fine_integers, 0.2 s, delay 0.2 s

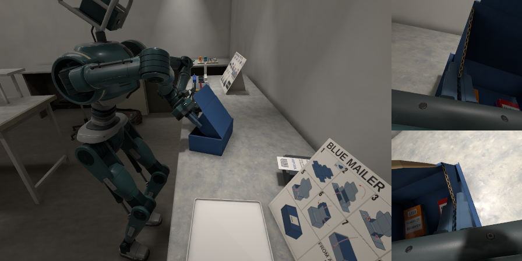R 442 -51 136, 72 -16 -67, -29 -95 -8, 2. L 485 142 115, 98 -11 -18, -9 -99 6, 2. Base. Camera 586 -865 551, -17 86 -47, 98 18 -4
44165,-5073,13576,27907,-4742,12559,225,48478,14227,11454,23325,-486,19354,217,0,0,0

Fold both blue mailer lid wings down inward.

43830,-4547,12860,27704,-4418,13178,43,48335,13905,10491,22884,-702,19727,32,-2,-3,0
